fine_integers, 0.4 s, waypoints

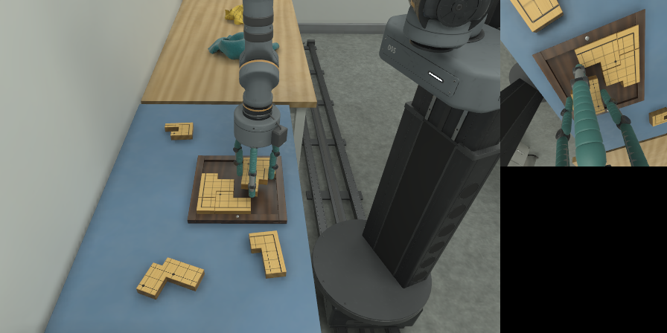R 458 -50 56, 2 0 -100, 100 2 2, 76. Base. Camera 713 562 694, -27 -69 -67, -93 37 1
45811,-4994,5623,21857,22354,162,7636,0,0,0

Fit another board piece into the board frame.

43807,-4533,5154,20801,23524,87,6851,-9,-21,-1
